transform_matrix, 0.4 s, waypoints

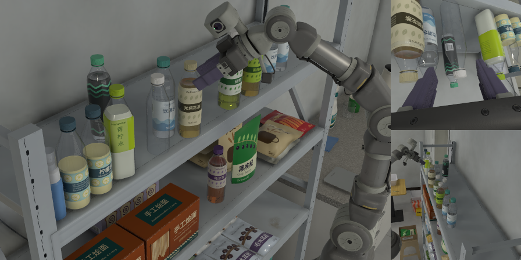R 403 224 1984, 66 40 -64, -52 86 0, 63. Camera -264 1122 2520, 52 -68 -52, -79 -62 3
matrix: -0.550 -0.516 0.657 0.403 -0.329 0.857 0.398 0.224 -0.768 0.003 -0.640 1.984; gripper: 0.063

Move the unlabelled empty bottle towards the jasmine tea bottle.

matrix: -0.550 -0.516 0.657 0.492 -0.328 0.857 0.398 0.278 -0.768 0.003 -0.640 1.974
